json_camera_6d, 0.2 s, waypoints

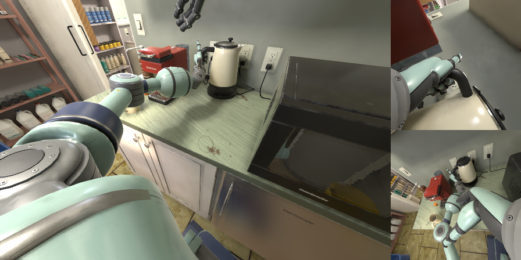R -70 -249 264, -76 26 60, 56 -23 80, 96, tips 15 -12 123, 21 106 124, 4 106 125, -13 107 122. L 81 -421 724, 75 -62 24, 64 58 -50, 0, tips 66 -95 80, 22 -36 64, 5 -35 59, -12 -34 50. Camera 417, -1 -73 -68
{"right": {"position": [-0.070, -0.249, 0.264], "rotation": [-0.343, -0.939, -0.031, 0.557, -0.230, 0.798], "gripper": 0.096, "thumb": [0.015, -0.012, 0.123], "index": [0.021, 0.106, 0.124], "middle": [0.004, 0.106, 0.125], "ring": [-0.013, 0.107, 0.122]}, "left": {"position": [0.081, -0.421, 0.724], "rotation": [-0.169, -0.529, -0.831, 0.642, 0.581, -0.501], "gripper": 0.000, "thumb": [0.066, -0.095, 0.080], "index": [0.022, -0.036, 0.064], "middle": [0.005, -0.035, 0.059], "ring": [-0.012, -0.034, 0.050]}}

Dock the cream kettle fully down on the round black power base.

{"right": {"position": [-0.070, -0.248, 0.262], "rotation": [-0.343, -0.939, -0.033, 0.557, -0.231, 0.798], "gripper": 0.096, "thumb": [0.015, -0.012, 0.123], "index": [0.021, 0.106, 0.124], "middle": [0.004, 0.106, 0.125], "ring": [-0.013, 0.107, 0.122]}, "left": {"position": [0.080, -0.424, 0.720], "rotation": [-0.186, -0.534, -0.825, 0.644, 0.568, -0.513], "gripper": 0.000, "thumb": [0.065, -0.096, 0.079], "index": [0.022, -0.039, 0.059], "middle": [0.005, -0.040, 0.054], "ring": [-0.012, -0.038, 0.048]}}
